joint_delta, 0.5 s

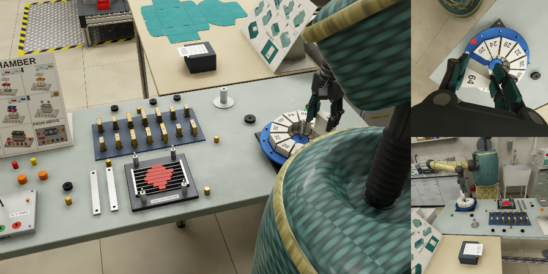R joints 151 77 32 136 100 84 127, 486 -372 173, 0 0 -100, 97 24 0, 52. Torso joints 649. Base. Camera -159 391 899, 66 -39 -64, -51 -86 -1

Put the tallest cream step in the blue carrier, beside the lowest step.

R489498494501489486502490 B500500500
